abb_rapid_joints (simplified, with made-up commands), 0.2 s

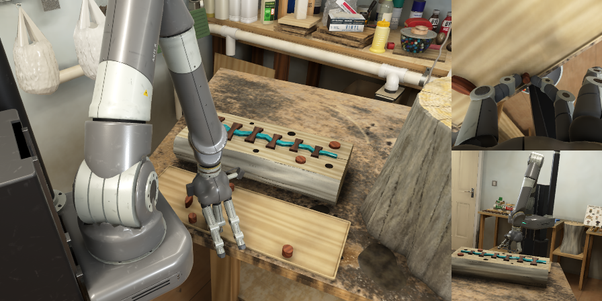R joints -53 32 -22 144 41 14 82, 322 143 34, -1 -6 -100, -10 -99 6, 18, tips 0 -23 175, 30 119 162, 0 18 178, -30 124 157. Torso joints 843. Base. Camera -34 -510 794, 43 70 -57, 85 -52 0
MoveAbsJ [-52.9,31.6,-22.0,144.0,41.2,14.0,81.9], v10, fine, tool0;
g_MoveTo 17.6;
Set_thumb [0.0,-22.7,175.4];
Set_index [30.3,118.9,162.0];
Set_middle [0.0,18.2,177.9];
Set_ring [-30.3,124.4,156.8];
Set_torso [843.4];
Set_base [0.0,0.0,0.0];

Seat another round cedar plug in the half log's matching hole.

MoveAbsJ [-54.2,30.8,-23.6,144.2,40.2,15.1,82.4], v40, fine, tool0;
g_MoveTo 9.6;
Set_thumb [0.0,-18.7,175.4];
Set_index [30.3,124.4,156.4];
Set_middle [0.0,13.2,177.9];
Set_ring [-30.3,124.2,157.0];
Set_base [-0.1,0.0,0.0];
